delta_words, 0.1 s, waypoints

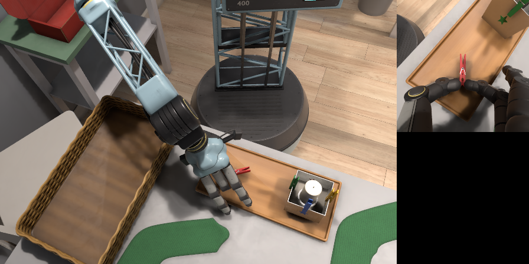R 8 860 353, 39 91 -9, 18 -17 -97, 5, tips 0 -16 158, 30 95 176, 0 13 160, -30 96 176. Camera 889, -7 87 49, 100 9 0

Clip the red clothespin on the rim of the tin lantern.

R left 3 down 8 away 1 tipnear 1 ccw 3 close 5t500504498i500500500m500493496r500501500
